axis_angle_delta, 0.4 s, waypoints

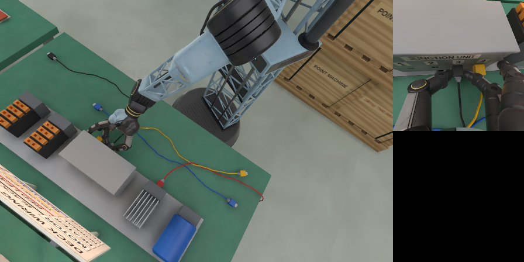R 771 136 910, 63 18 -75, 33 -94 5, 20, tips 0 -24 176, 30 95 176, 0 20 178, -30 94 176. Base. Camera 787 492 1825, -37 -25 -90, -84 50 21

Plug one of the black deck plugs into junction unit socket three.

position: -1.0 -0.1 0.8; rotation: -0.03 0.01 1.00 1.7; gripper: 2.3; thumb: 0.0 -0.1 0.0; index: 0.0 -0.1 0.0; middle: 0.0 0.1 -0.1; ring: 0.0 0.0 0.0
base: 0.0 0.0 0.0
